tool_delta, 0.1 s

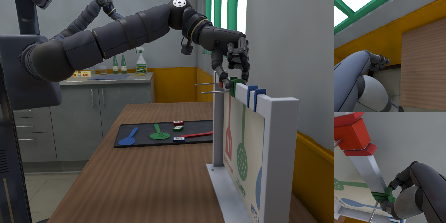R 145 78 562, 5 76 -65, 100 -5 2, 6, tips 16 32 124, 16 60 126, 6 45 63, -10 43 56, -22 42 51. L -246 -61 1568, 0 100 0, -90 0 -44, 96, tips 15 12 123, 21 -106 124, 4 -106 125, -13 -107 122, -28 -104 102. Base. Camera 377, -1 24 97, 100 3 0

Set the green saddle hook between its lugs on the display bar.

R500500501500500500494t501508498i500492498m500500500r500500500l500500500 L500500500 B500500500
